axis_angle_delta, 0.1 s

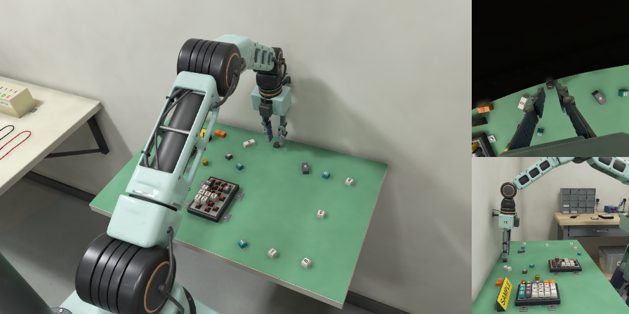R 688 141 47, 11 1 -99, 11 -99 0, 28. Base. Camera -105 -338 847, 57 46 -69, 55 -83 -10

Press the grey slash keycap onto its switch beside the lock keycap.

position: 0.0 0.1 0.1; rotation: -0.03 -1.00 0.02 0.2
base: 0.0 0.0 0.0
